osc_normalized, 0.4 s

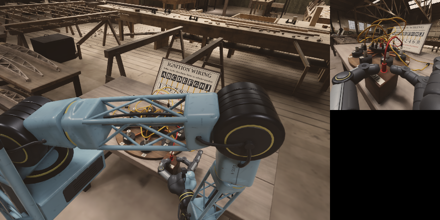R 447 -246 945, 75 66 0, 66 -75 0, 24, tips 0 -25 158, 30 124 157, 0 22 160, -30 120 161. Base. Camera -121 -454 1621, 75 35 -56, 46 -88 6

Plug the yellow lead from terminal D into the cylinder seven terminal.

[-0.299, -0.263, 0.165, 0.000, 0.000, 0.000, 0.69, 0.000, 0.000, 0.000, 0.000, 0.000, 0.000, 0.000, 0.000, 0.000, 0.000, 0.011, -0.015, 0.000, 0.000, 0.000]
